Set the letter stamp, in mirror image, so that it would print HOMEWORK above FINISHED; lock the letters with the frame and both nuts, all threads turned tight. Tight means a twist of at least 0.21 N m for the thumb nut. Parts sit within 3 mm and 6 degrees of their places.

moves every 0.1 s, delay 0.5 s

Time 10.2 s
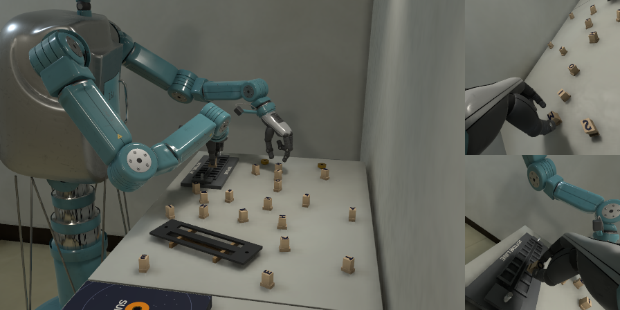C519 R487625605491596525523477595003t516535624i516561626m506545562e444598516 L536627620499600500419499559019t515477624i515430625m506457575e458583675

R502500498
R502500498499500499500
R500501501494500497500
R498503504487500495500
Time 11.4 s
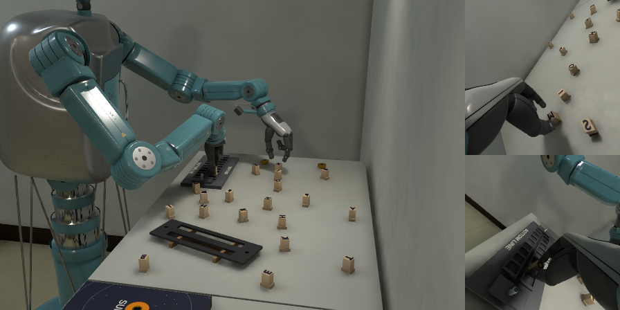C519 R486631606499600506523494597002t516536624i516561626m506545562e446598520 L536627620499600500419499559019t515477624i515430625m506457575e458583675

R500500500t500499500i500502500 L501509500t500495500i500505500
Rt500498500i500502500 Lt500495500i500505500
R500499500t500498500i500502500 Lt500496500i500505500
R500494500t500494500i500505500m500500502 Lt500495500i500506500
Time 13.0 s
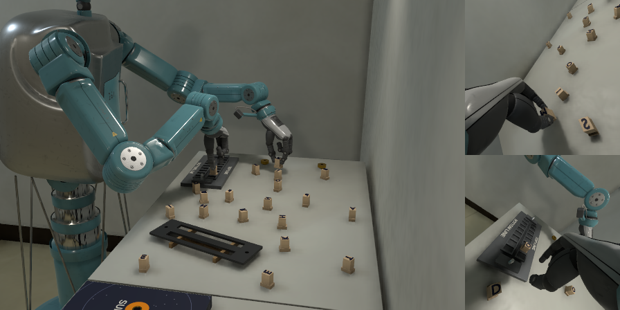C519 R490621586501600503545497589018t515524624i515571626m507543573e442594505 L536628620500600500422500562004t515467624i516439625m507456571e458583675

R493501440499521501500 L475501498498539498500
R491500440499521500500 L475500498498539498500m500500497
R489500442499521500500e465463473 L476500497498538498500
R489501450499518501500 L480500497498533498500
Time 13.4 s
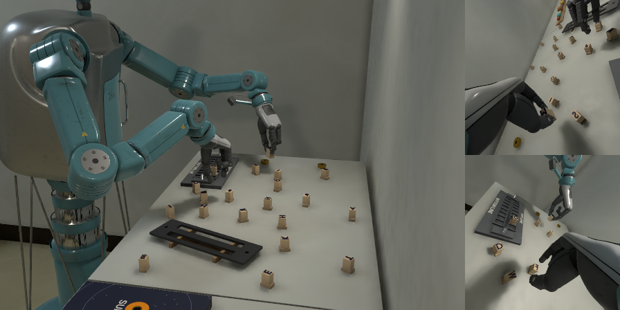C519 R490621559501600502571497571019t515524624i515571626m507544574e428589487 L528620619505600500456502590004t515467624i516439625m507456568e458580680

R490501459499514501500e481458482 L484501498498527499500m500499499
R491500464500513500500e484461487 L485501499498524499500
R490500464500513500500e473490497 L484500499498525499500
R487501460499514501500e462515506 L483500498498527500500
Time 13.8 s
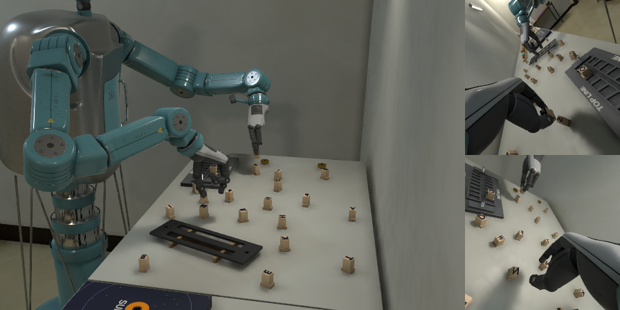C519 R488621533501600501589498545019t515524624i515571626m507544574e413577472 L517620617507600493512506599004t515467624i516439625m507456564e459579679

R484501454499516501500 L483500497498529500500
R482500450499518501500 L481500497498533500500e510485486
R480500450499518501500 L478500497497536500500e513478488
R483501460499514500500 L477500497497538501500e513475486
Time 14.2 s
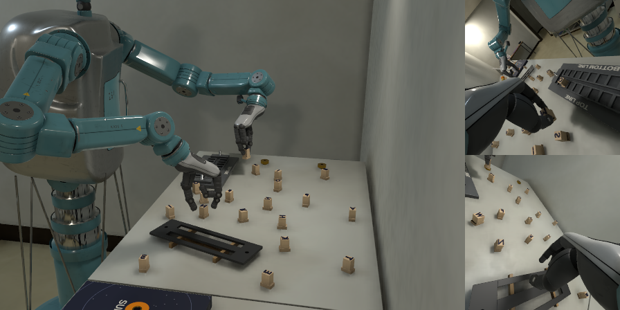C519 R484620514501600501597499523019t515524624i515571626m507544574e403560464 L509620616506599487553508585004t515467624i516439625m507455563e462577675

R489501474499509500500 L477500497497538502500e511477482
R495500488 L480500498497536502500e509481481
R499500496500502501500 L482501498497532502500e505488482
R500500500 L487502498498522501500e502494487
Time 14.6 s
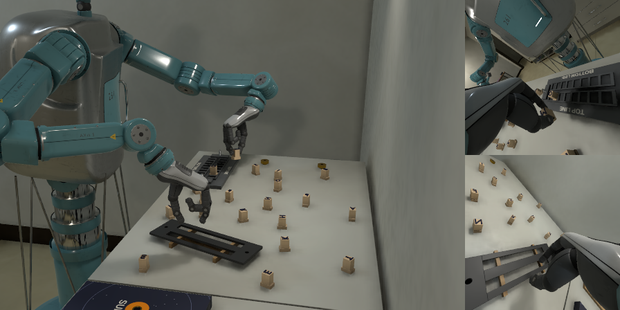C519 R478621495500600501600500500019t515524624i515571626m507544574e386566468 L501620615500598482584510554005t515467624i516439625m507455562e465574669

R500500500500500500500 L493502498499512501500e500497492
L497502500500505500500e501498496
hold
hold
